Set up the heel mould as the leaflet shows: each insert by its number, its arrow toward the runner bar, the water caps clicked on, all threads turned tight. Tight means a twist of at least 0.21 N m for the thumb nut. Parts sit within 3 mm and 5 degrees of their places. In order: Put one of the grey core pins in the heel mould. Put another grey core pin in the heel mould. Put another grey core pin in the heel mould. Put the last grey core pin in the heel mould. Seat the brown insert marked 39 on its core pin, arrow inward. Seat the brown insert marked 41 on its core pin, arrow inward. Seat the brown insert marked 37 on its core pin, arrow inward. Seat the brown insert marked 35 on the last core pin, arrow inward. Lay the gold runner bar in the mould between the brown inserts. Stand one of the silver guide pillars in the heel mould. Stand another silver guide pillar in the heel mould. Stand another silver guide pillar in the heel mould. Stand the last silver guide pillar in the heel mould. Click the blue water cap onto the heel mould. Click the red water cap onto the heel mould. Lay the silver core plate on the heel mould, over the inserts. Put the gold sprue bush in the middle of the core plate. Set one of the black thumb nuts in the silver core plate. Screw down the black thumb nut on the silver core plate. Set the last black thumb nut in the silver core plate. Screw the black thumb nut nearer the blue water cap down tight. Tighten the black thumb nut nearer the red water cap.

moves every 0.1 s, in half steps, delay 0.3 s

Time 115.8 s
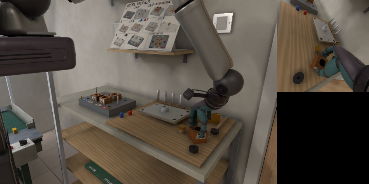C517 R557578402500600500486500599047t515515624i524576626m507577626r490540566l479540559e518452380

Rl501500498
Rr500500497l500500498
hold
Rr500500497l500500498
R498492501
R495466504r500501497l500501498
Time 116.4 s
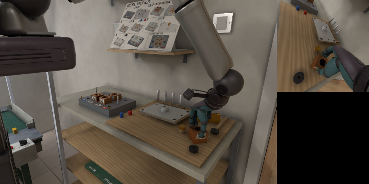C517 R557578402500600500486500599044t515517624i523576625m506576625r490540561l479540555e518452380

R490436509500502500500e484440503
R473410529500506500500
R450398550499512498500m500481494r500501499l500501499
R426412574499516498500
R412434591499520498500
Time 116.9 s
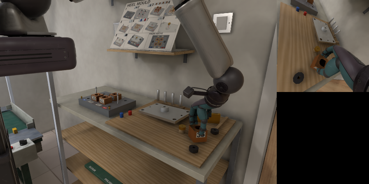C517 R557575402500600500486500599044t515517624i523576626m506576625r490540557l478541552e517449380

R401452603500522500500r499502499e461424529
R400462605498524501500e463436522
R398464606498524501500e465442517
R396464606498524499500e467452514
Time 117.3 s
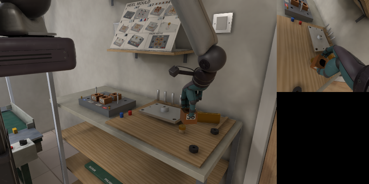C517 R548562412501600500494500600044t515517624i523576626m506576626r490541557l478542551e511432384

R396466606499524498500e472460511
R396468604498524499500e469466530
R395472602498524501500e460468570
R395474602498522501500
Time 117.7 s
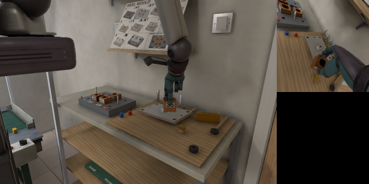C517 R532557429501600499508501600044t515517624i523576626m506576626r490543556l478542551e505422387

R395476602498524501500
R397478604498524499500
R398480606498526499500
R398482606498526499500
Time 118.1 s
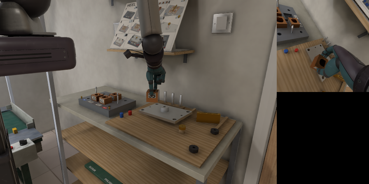C517 R515553446501600498521502598044t515517624i523576626m506576626r490543556l478542551e499417396

R398482606499526498500
R398484606499526498500
R399488608499524498500
R399490608498524499500
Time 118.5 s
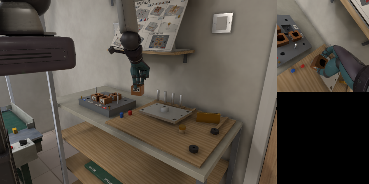C517 R498551463501600496534504594044t515517624i523576626m506576626r490543556l478542551e481412420

R399492608498524499500
R396492606498526499500
R398496606499524498500
R401498603499524498500t502536489
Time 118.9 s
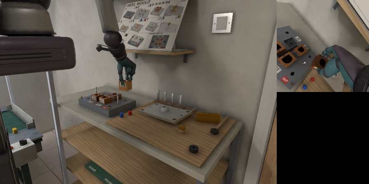C517 R482550480501600495546504589044t515517624i523576626m506576626r490543556l478542551e457412437

R409510594499522498500
R420522582500518500500
R439540560500512500500
R461554539502508499500
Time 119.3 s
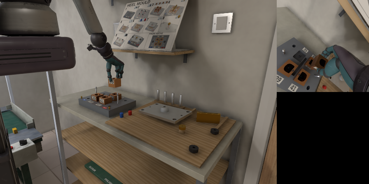C517 R466550497501600493558506581044t515517624i523576626m506576626r490543556l478542551e425418446

R480562518
R492562507
R498552501
R499540496
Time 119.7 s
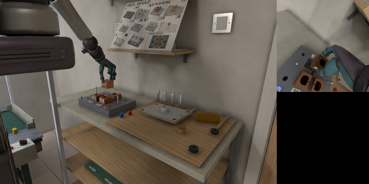C517 R454557508500600492565506576044t515517624i523576626m506576626r490543556l478542551e404433449

R499524496
R499512496
R501502498
R501498498
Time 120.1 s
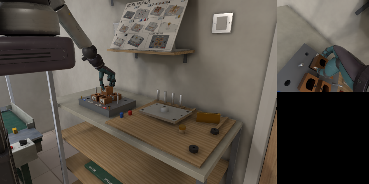C517 R453567509500600493566505575044t514517624i523576626m506576626r490543556l478542551e403441452

hold
hold
hold
hold
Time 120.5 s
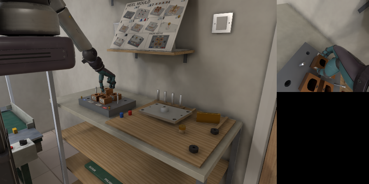C517 R453569509500600493566505575044t514517624i523576626m506576626r490543556l478542551e403443453

hold
R502494493
hold
hold
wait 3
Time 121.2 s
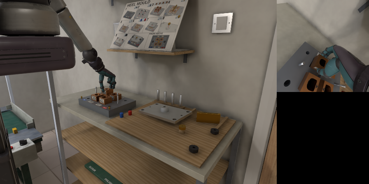C517 R454569509500600493566505575044t514517624i523576626m506576626r490543556l478542551e403443453

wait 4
R499492498498502499500
R498494501497502497500
R496496501
R496498501
R499496502
R501496504
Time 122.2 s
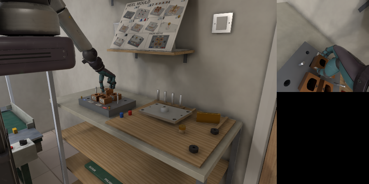C517 R454569509501600492566506575044t514517624i523576626m506576626r490543556l478542551e402444453

R501496502506500498500
R501498496510500499500
R500500492513500500500
R501502489511500501500
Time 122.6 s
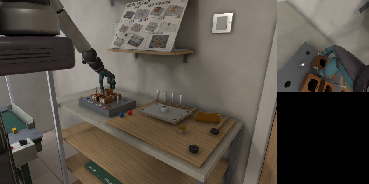C517 R453570509502600491566505575044t514517624i523576626m506576626r490543556l478542551e400446453

R500506492
R500510494504500501500
R501512496
R501506496
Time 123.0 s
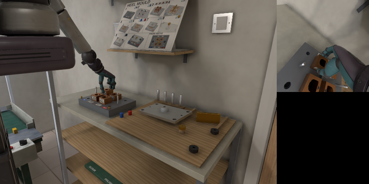C517 R453571509502600497566501575044t514517624i523576626m506576626r490543556l478542551e402445453

hold
R499498496
hold
hold
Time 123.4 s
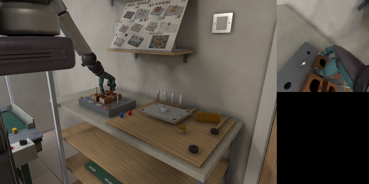C517 R453573509501600499566500575044t514517624i523576626m506576626r490543556l478542551e404446454

hold
R501498498t501519496i499490498m500490497
Rt500499500i500499500m500499500
Rt500498500i500502500m500502500
R499498496t500497500i500505500m500505500
Rt500493500i500509500m500508500r500499502l500499501
Rt501494500i500506500m500506500r501497503l500500503
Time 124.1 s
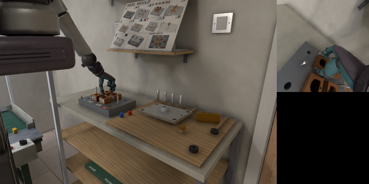C517 R454574509501600499566500575045t514516624i523576626m506576626r490543556l478542551e404447455

Rt501497500i500502500m500502500r500498506l500499504
Rt501501500r500499504
Rt501502500r500500503l501497504
Rr500500502l501498503
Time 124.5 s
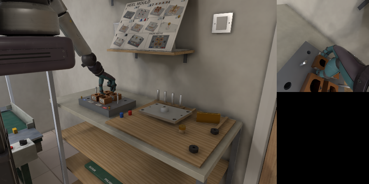C517 R453574509501600499566500575059t514509625i523584626m506583626r490541558l478541552e404447454

R499488498r500500502l501499503
R501472498t500501500r500500502
R501458498r500500502l500500502
R501456496r500500502
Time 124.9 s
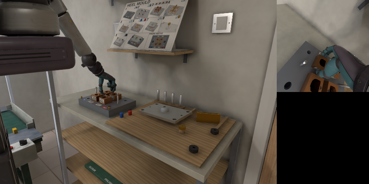C517 R453574509501600499566500575057t515510624i523583626m506583626r490540562l478539557e404447454

R499464496r500500502
R499478496
hold
hold
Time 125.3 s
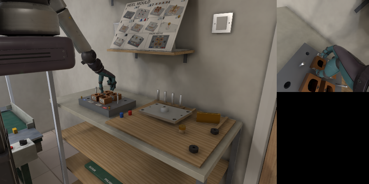C517 R454569509501600499566500575057t515511625i523583626m506583626r490540565l478539559e404442453

hold
hold
Rt500498500i500503500m500495498
Rt500491501i497511501m499481489
Rt500482500i495516500m499468472
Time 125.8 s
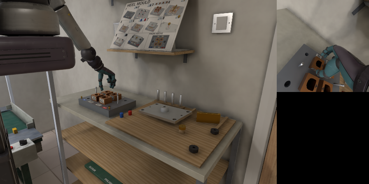C517 R453566509501600499566500575057t515511625i523583626m506583626r490540566l478539560e404440452

Rt500480499i494516499m500467460
Rt500485497i494512497m501480461
Rt500493498
Rm500499490
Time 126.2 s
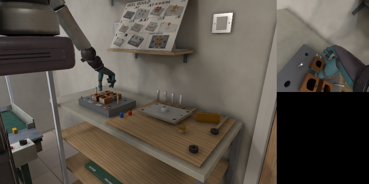C517 R453566509501600499566500575063t515498625i520596626m505556607r490540566l478539560e404440452

Rm500500497
hold
hold
hold
